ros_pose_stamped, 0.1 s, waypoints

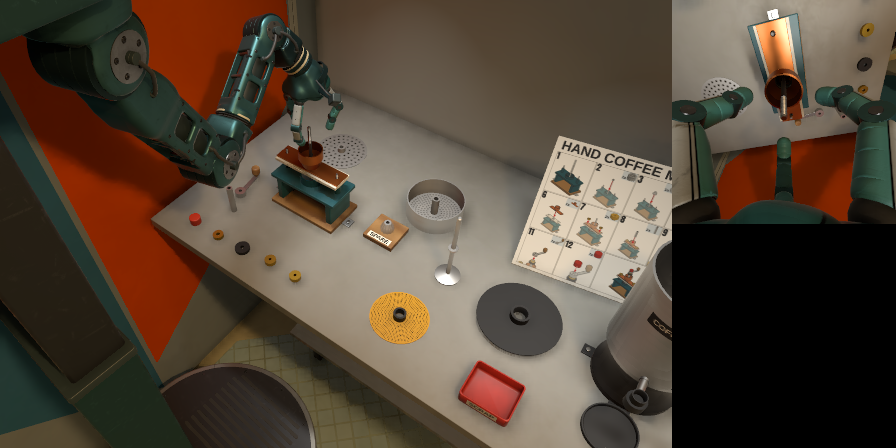R 509 91 998, -1 0 -100, -80 60 0, 73, tips 0 -45 152, 39 23 152, -39 22 152. Base. Camera -157 -611 1774, 48 45 -75, 67 -74 -2
pose: {position: {x: 0.5086, y: 0.0905, z: 0.9979}, orientation: {x: 0.445, y: -0.896, z: 0.000, w: 0.005}}
gripper: {position: 0.0734}
thumb: {thumb_x: 0.0000, thumb_y: -0.0449, thumb_z: 0.1520}
index: {index_x: 0.0391, index_y: 0.0226, index_z: 0.1520}
middle: {middle_x: -0.0389, middle_y: 0.0225, middle_z: 0.1524}
base: {forward: 0.0000, left: 0.0000, turn_left: 0.000}

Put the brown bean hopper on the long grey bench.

pose: {position: {x: 0.5091, y: 0.0911, z: 0.9414}, orientation: {x: 0.444, y: -0.896, z: 0.000, w: -0.001}}
gripper: {position: 0.0727}
thumb: {thumb_x: 0.0000, thumb_y: -0.0450, thumb_z: 0.1520}
index: {index_x: 0.0393, index_y: 0.0225, index_z: 0.1520}
middle: {middle_x: -0.0391, middle_y: 0.0224, middle_z: 0.1524}
base: {forward: 0.0000, left: 0.0000, turn_left: 0.001}
